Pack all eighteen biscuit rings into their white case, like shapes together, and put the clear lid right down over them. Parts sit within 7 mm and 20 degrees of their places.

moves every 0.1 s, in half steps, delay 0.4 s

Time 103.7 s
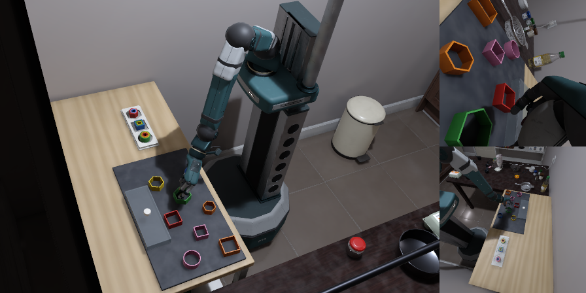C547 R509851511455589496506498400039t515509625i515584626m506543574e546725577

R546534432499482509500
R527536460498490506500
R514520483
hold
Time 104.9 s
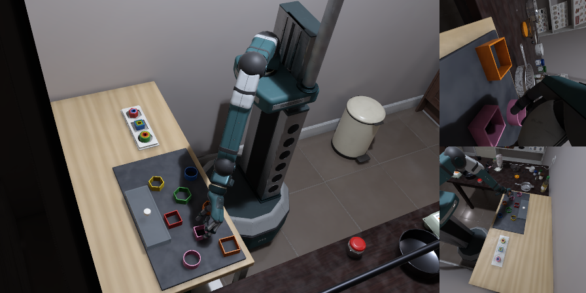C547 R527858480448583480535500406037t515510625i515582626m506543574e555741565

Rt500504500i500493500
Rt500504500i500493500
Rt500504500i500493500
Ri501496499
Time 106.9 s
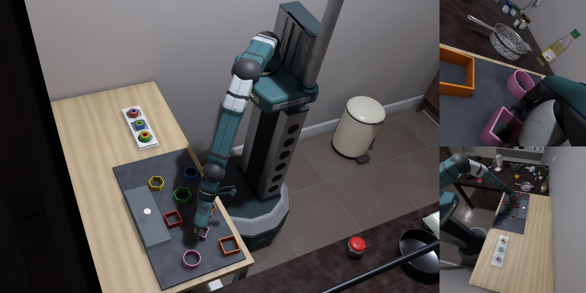C547 R526863479503600499463500407025t515518625i515572626m507543569e551745565

R451468590504492515500
R438488610504508505500
R432496618502518501500
R431500620501522498500
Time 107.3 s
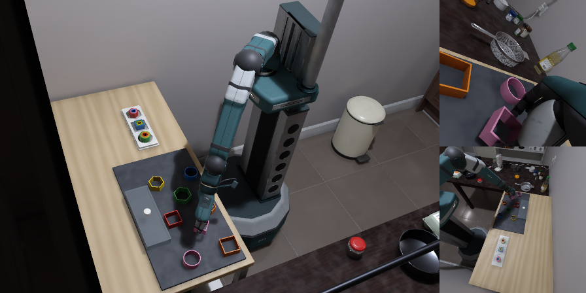C547 R523851485486599501484499401025t515517624i515572626m507543569e551734570

R431502620501522498500
R428500621502522501500
R427500622502524501500
R427500622501526498500
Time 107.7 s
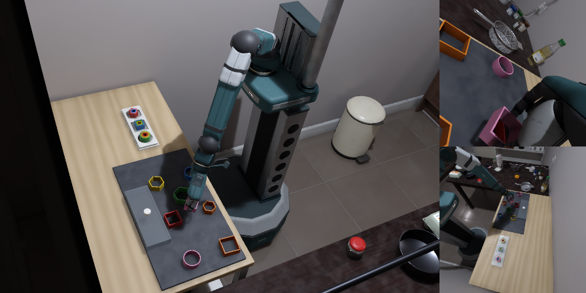C547 R512849505484599503476499403025t515517624i515572626m507543569e545724579

R428502621501528498500
R427502622500528500500
R427500622502528501500
R429500623502530501500
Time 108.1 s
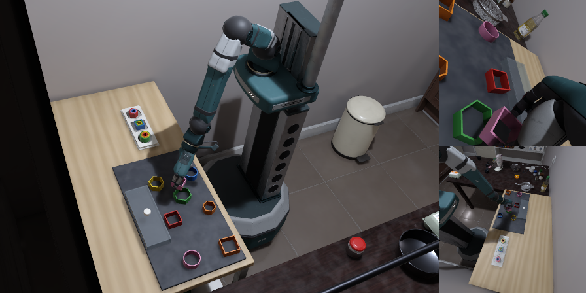C547 R499849529484599506461499408025t515517624i515572626m507543569e537718588

R429500623500530500500
R428500625500532500500
R426500624503532499500
R428502625503532499500
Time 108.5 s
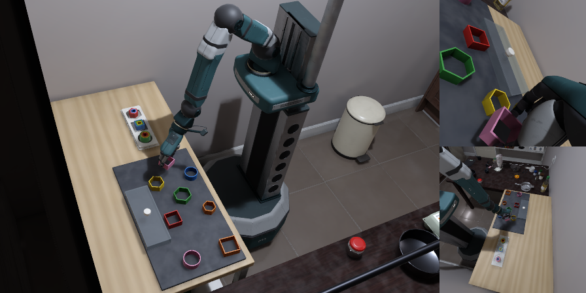C547 R483849556486599509441499419025t515517624i515572626m507543569e529715599

R428500625502532501500
R429502623502532501500
R431506620500530500500
R441520602500526500500
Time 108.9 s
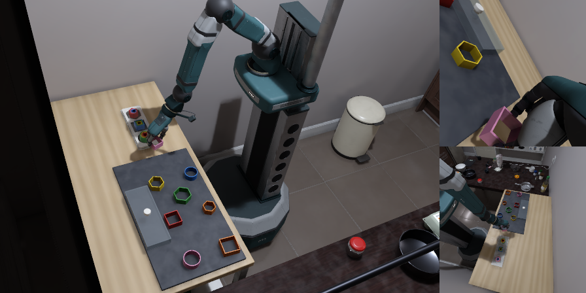C547 R472849577489599512427500432025t515517624i515572626m507543569e522714611

R457536575502518501500
R474536545502510501500
R488522521
hold
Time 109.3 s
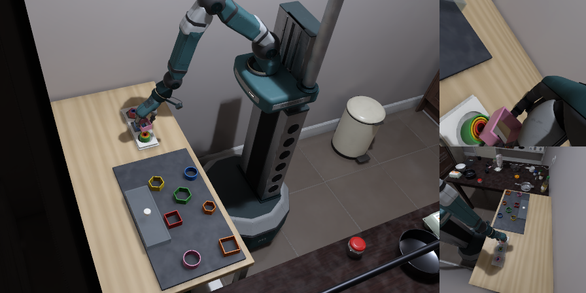C547 R459850601492599514414500449025t515517624i515572626m507543569e515716622

hold
hold
hold
R500502500
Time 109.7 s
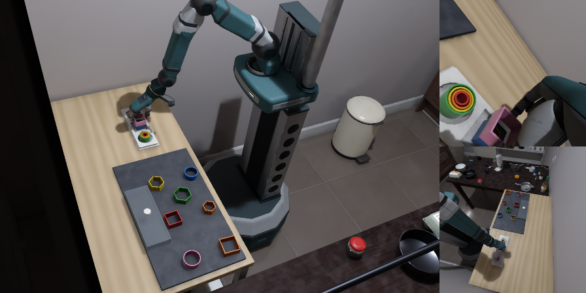C547 R454856608493599515411500455025t515517624i515572626m507543569e511720624

R500506500499502497500
R500514500
R499518502
R500514500
hold
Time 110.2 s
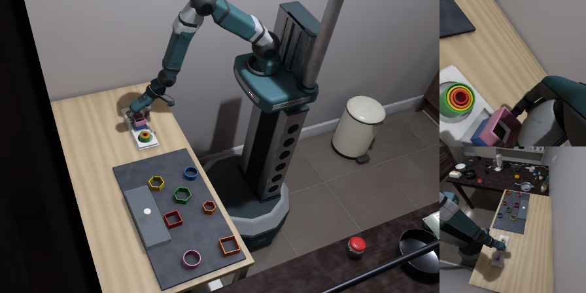C547 R454856609493599515411500455025t515517624i515572626m507543569e510721625

R500500500
hold
Rt499505499i501494499
R500508500
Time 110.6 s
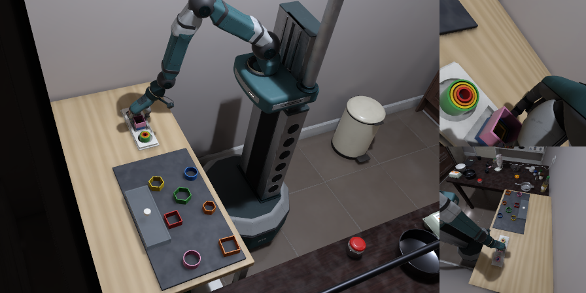C547 R454859609494599515410501455025t515517624i515572626m507543569e509723624

R500516500498502499500
R502520501
R501520503
R501516503499502502500
R500512500
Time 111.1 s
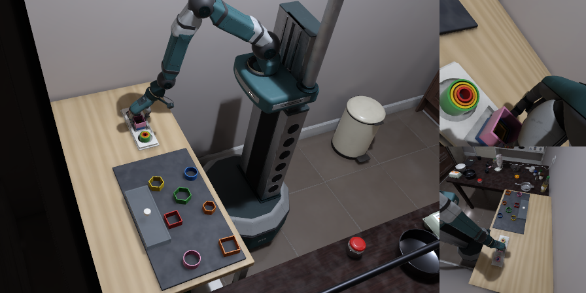C547 R454860609494599515410501456026t514517624i515572626m507543569e508724624

R498506499
hold
hold
hold
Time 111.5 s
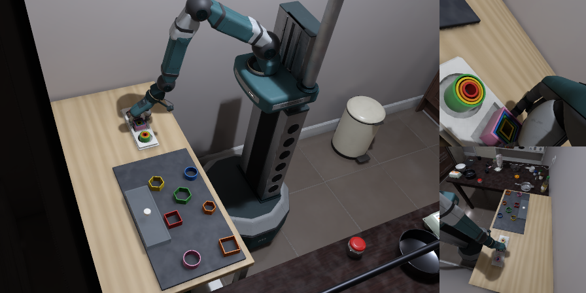C547 R454864609494599514410500457026t514517624i515572625m507543569e506727624

Rt501503500i500497500
Rt500501500i500500501
Rt500498500i500502500
Rt500496500i500504500
Rt500490500i500513499m500500501
Ri500515499m500500503
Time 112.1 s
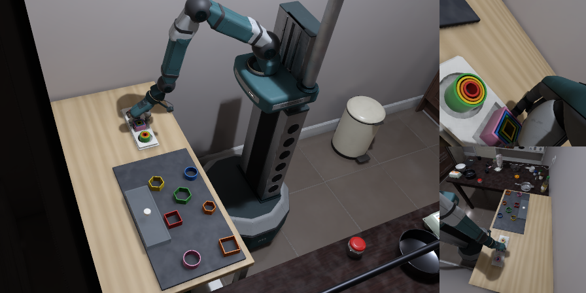C547 R454864609494599514410500457027t514516624i515572626m507543569e506727624

Rt501497500i500516499m500500504
Ri500505500m500500504
R504482498i500498500
R507448493500498500500
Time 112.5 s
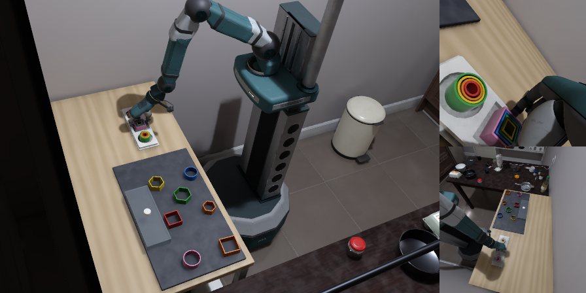C547 R454864609494599514410500457039t514508624i515582625m507543570e506727624

R523432470500492500500i500497500
R551442435501482498500
R573466407503472499500
R581484393502468501500
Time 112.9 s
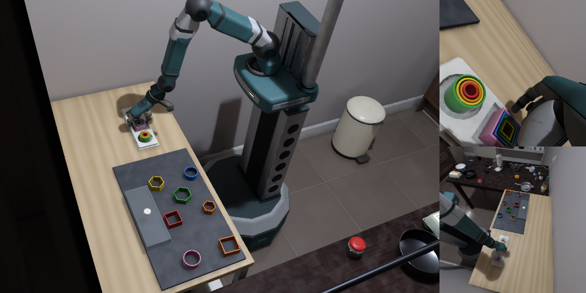C547 R455858608493599513410500456040t515509624i515585625m507543574e509723624

R585496391500468500500
R586500389500468500500
R588502388500466500500
R587502385500466500500
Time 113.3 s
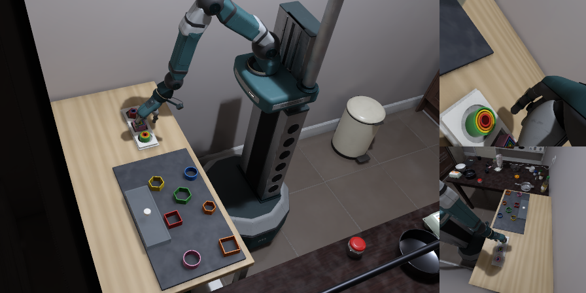C547 R467851592491599513419500442040t515509624i515584625m507543574e518715616

R589502386500466500500
R589500386500466500500
R589500386500466500500
R589500386500466500500
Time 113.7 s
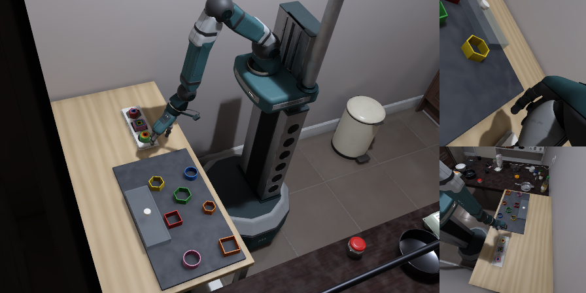C547 R484851571488599511434500425040t515509624i515584625m507543574e526714604

R590502387499466502500
R590502387499468502500
R590502387498470499500
R590500387498470499500
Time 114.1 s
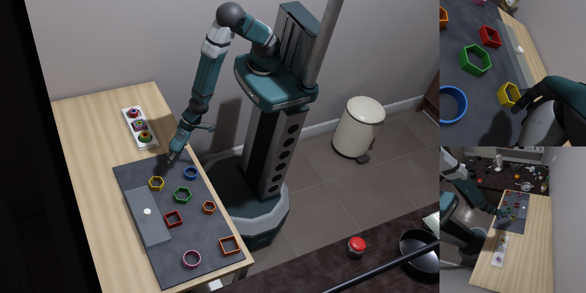C547 R500851549485598509454501411040t515509624i515584625m507543574e536715593

R590502392500472500500
R586506397499474502500
R572516411497478501500
R554532435498486499500
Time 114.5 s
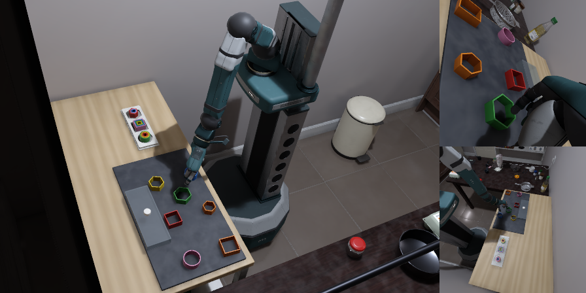C547 R519851524482598505477501403039t515509624i515584625m507543574e546717583

R534536460498492499500
R517522482
hold
hold
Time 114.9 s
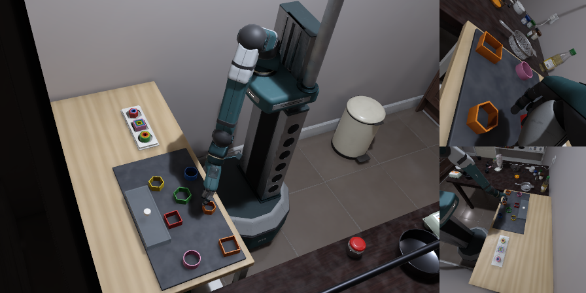C547 R531854509482598502490500401039t515509624i515584625m507543574e553724575

hold
hold
R500512500t500505500i500494500
R500524500
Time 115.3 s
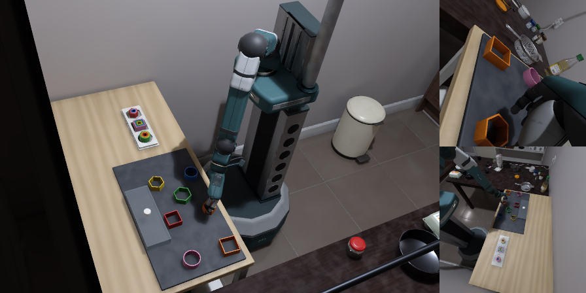C547 R533857507482598501491500400039t515509624i515584625m507543574e554726573

R500530500i500494500
R500528500t500504500i500495500
R500516500i500495500
Rt500504500i500496500
Rt500504500i500496500
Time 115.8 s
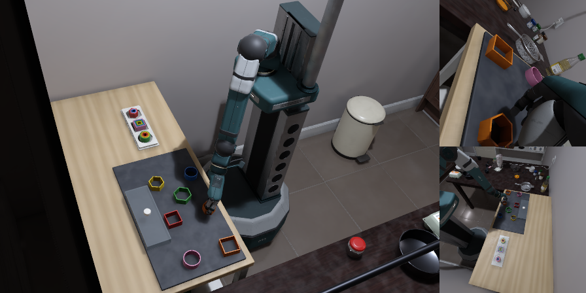C547 R533861507482598501491500400032t515513624i515578625m507543574e553729571

Rt500504500i500496500
Rt500501500i500499500
Rt500503500i500497500m500500498
R502500501501496503500m500500497
R503502502500482514500t500505499i500496499m500500497
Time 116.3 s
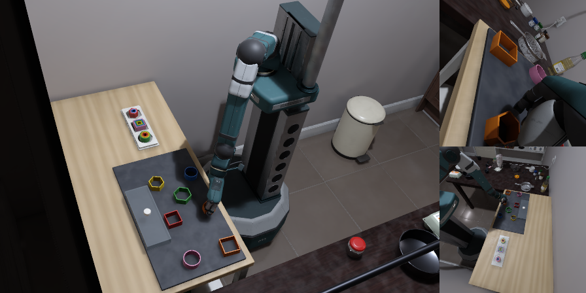C547 R533863507482598501491500400026t515517624i515573625m507543574e553731570

R506504502500464529500i500495499m500500497
R507504504499456538500
R507498504497460537500i501495500m500501498
R501470503498486513500
R493440503502516487500
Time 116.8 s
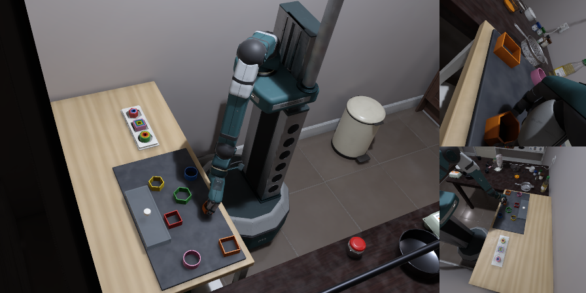C547 R533863507472596498504499400025t515518624i515573625m507543570e554731570

R474428524501534474500
R457440553502540475500
R436464580501536484500
R424484598502530494500
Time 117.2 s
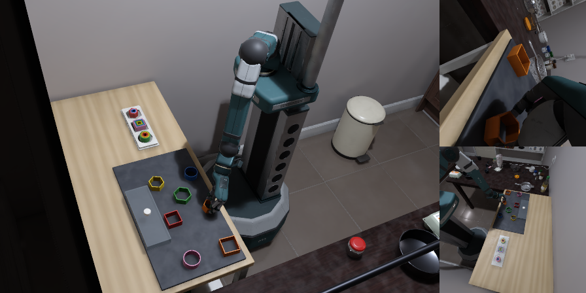C547 R533858507463593494515499401026t515517624i515573626m507544568e555727572

R419496607501528498500
R417500608500528500500
R415500609502528501500
R415500609502528501500
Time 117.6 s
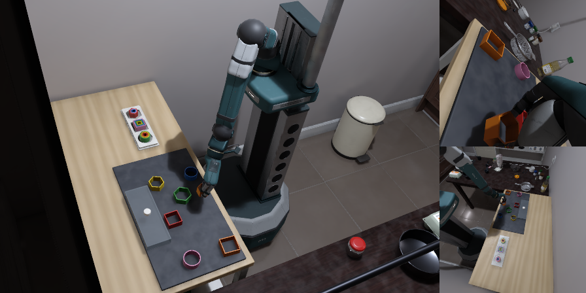C547 R522849522474597502490499400026t515517624i515573626m507544568e550717582

R415500612502530501500
R415502612502532501500
R415500612502532501500
R414500611502534501500
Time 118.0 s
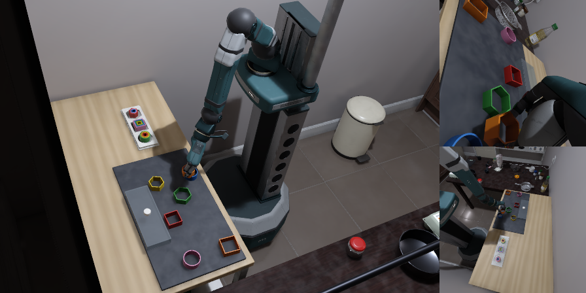C547 R507849544475597507471499404026t515517624i515573626m507544568e540714590

R414500613502534501500
R414502613502534501500
R414500613502534501500
R414500613502534501500
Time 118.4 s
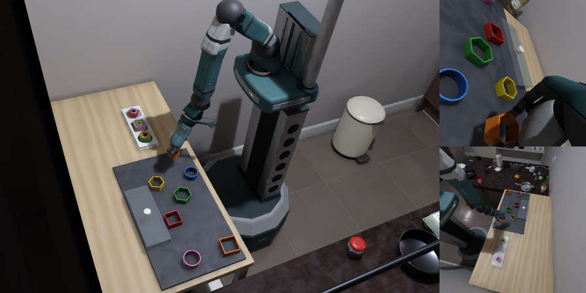C547 R491849565478597512450500413026t515517624i515573626m507544568e531712601

R414500613502532501500
R415502616502532501500
R415500616502530501500
R416500614502530501500
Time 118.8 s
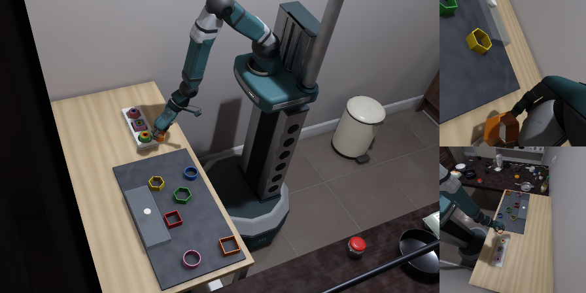C547 R475849587481597517431500427026t515517624i515573626m507544568e522712613

R419504609502528501500
R426512602502524501500
R444528580502518501500
R461540554502512501500
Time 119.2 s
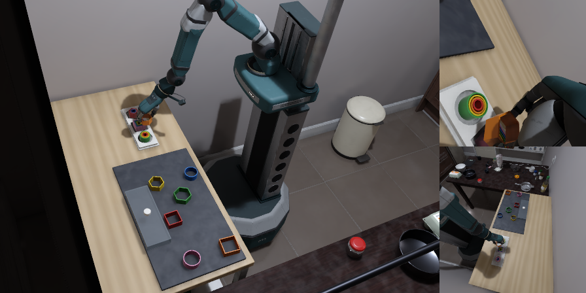C547 R458849609486597521417500444026t515517624i515573626m507544568e516714625

R481530528
hold
R499500504
hold
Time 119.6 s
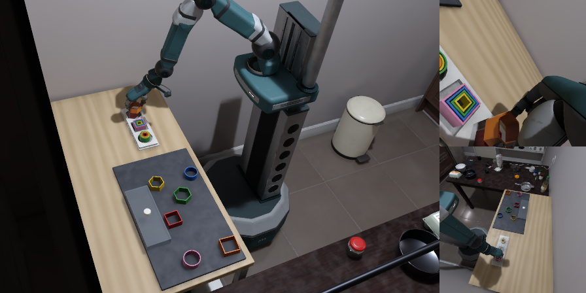C547 R447854625489597523411500455026t515517624i515573626m507544568e509720633

hold
R498502499499502502500
R500504500498502503500
R500510500498502503500
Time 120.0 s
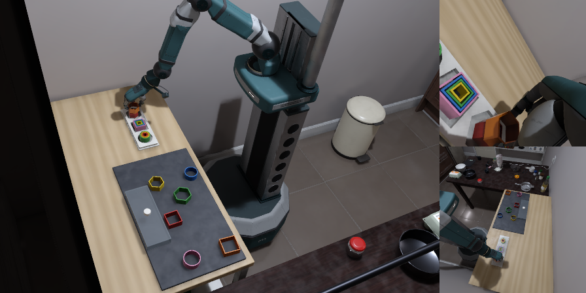C547 R446856626488596524410500456026t515517624i515573626m507544568e508722633

R500516500
R500520500
R500522500
R500522500
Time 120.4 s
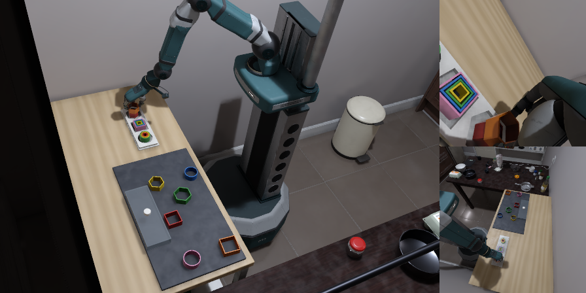C547 R446857626487597523410498457026t515517624i515573626m507544568e507723633

R502522501
R502518501
R500512500
R500506500
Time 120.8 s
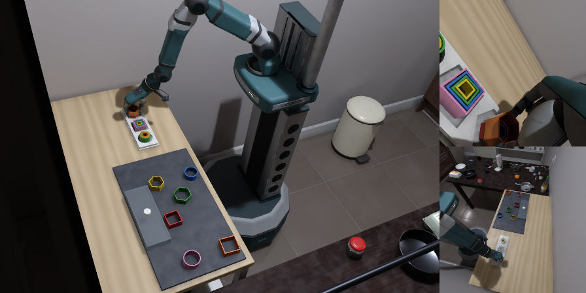C547 R446862626487597523410498457026t515517624i515573626m507544568e505726633

hold
hold
Rt500502500i500498499
Rt500499500i500499500
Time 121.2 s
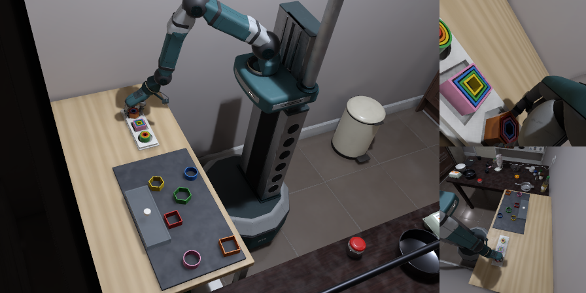C547 R446864626487597523410498457026t515517624i515573626m507544568e504729633

Rt500498500i500502500
Rt500496500i500504500
Rt500490500i500513500m500500502
Rt500488500i500515500m500500503
Rt500492500i500511500m500499504
Rm500499504
hold
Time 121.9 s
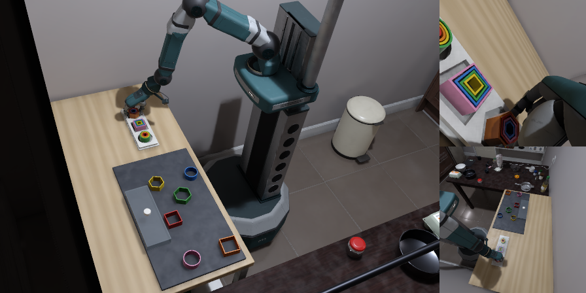C547 R446864626487597523410498457033t515513624i515578626m507544569e504729633

hold
R502480497
R508446491500498500500i500499500
R528432469498494499500
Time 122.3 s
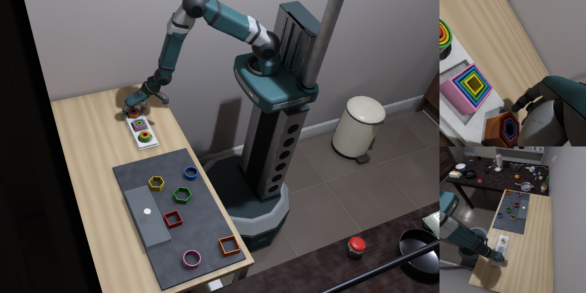C547 R446864626487597523410498457046t515505624i515589626m507543574e504729633

R556444434497488498500
R579468408496482495500
R586488397496478495500
R591498393495476497500
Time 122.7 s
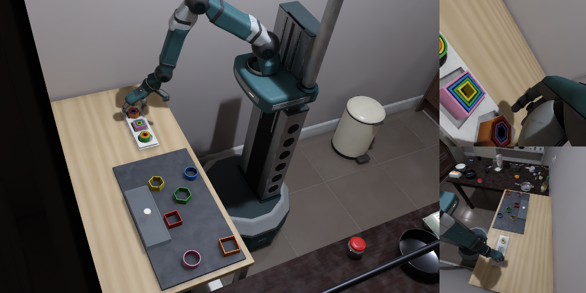C547 R450854622487597522411498455046t515505624i515588626m507543574e509721632

R591500390495476497500
R592500388496474495500
R592502388496472495500
R594502389496472495500
